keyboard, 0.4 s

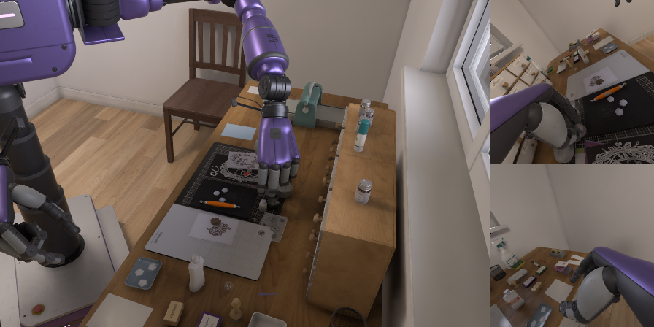R -425 763 649, 73 68 -2, -6 4 -100, 37, tips 27 38 218, 26 126 219, 11 76 130, -17 70 116, -37 68 104. L 101 883 1017, 1 100 0, -5 0 100, 12, tips 28 -63 218, 42 -102 219, 11 -102 220, -17 -70 115, -37 -68 104. Camera 1684, 2 61 79, 100 -4 0

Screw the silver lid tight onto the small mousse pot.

L> d1 r16 s2 e5 z9 thumb -1 4 -1 index 0 -2 0 middle 1 -3 -1
